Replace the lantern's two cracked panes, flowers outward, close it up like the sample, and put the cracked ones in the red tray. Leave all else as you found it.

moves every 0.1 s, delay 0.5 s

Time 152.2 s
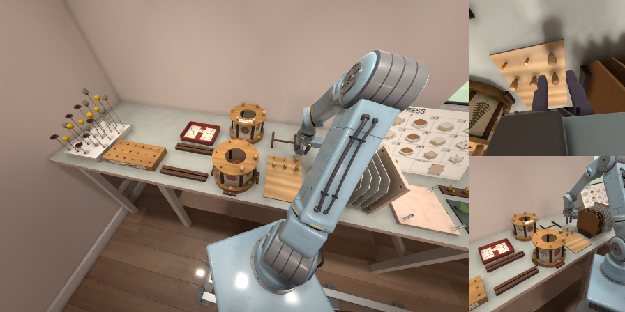C549 R578648377499600500598500479028e569538321 E482549

R500509499
R500519499
R501522500
R502518500
R502510500
hold
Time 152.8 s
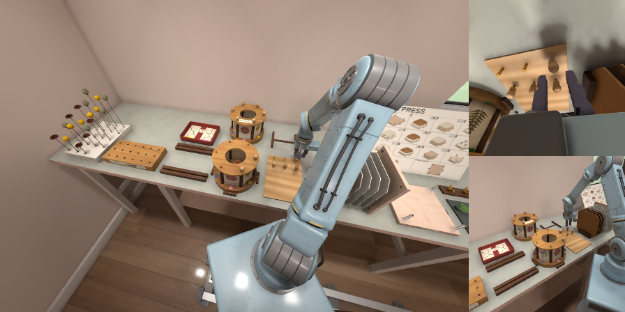C549 R578652377500600500598500479028e570540324 E482549

hold
R500500500500500500472
hold
hold
hold
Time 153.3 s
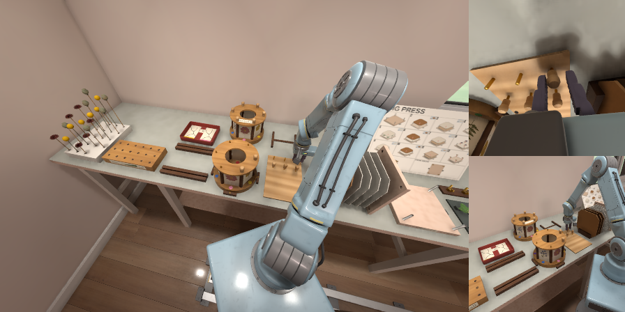C549 R579661377500600500598500479028e572544328 E482549

hold
hold
hold
hold
R499487500
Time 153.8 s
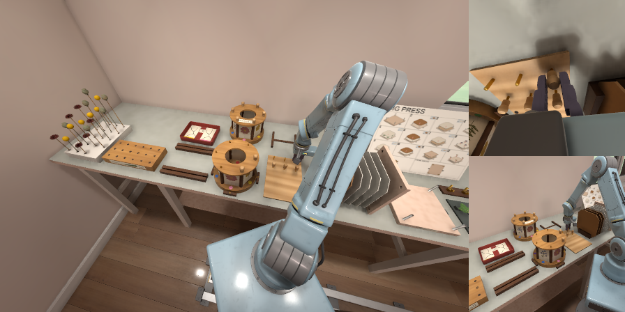C549 R579661377500600500598500479018e572544328 E482549

R499473500
R500460499e494482476
R500453500e492480472
R495447499e487479472
R488448499e483480474
R479454499
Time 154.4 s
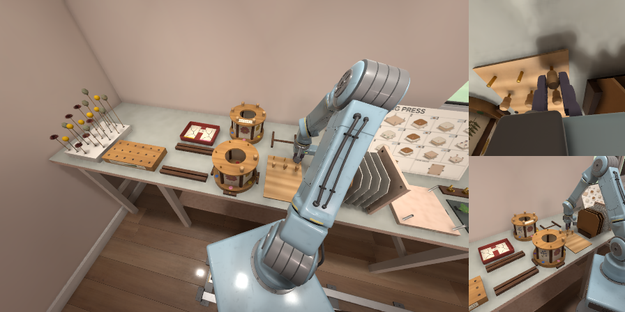C549 R579655377500600500598500479018e570541325 E482549

R468461500
R458473500
R451484499
R448494499
R446499499
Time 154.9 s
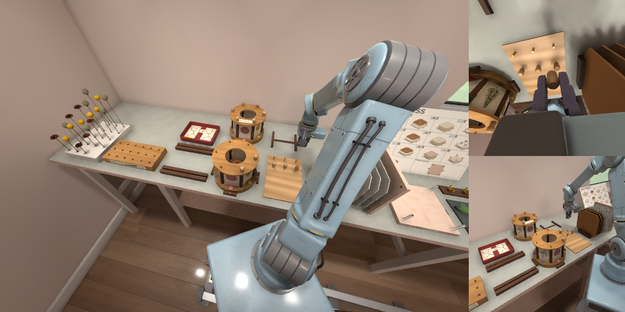C549 R574628377500600500598500479018e562530311 E482549

R445502500
R447503499
R447504499
R450503499
R459502500
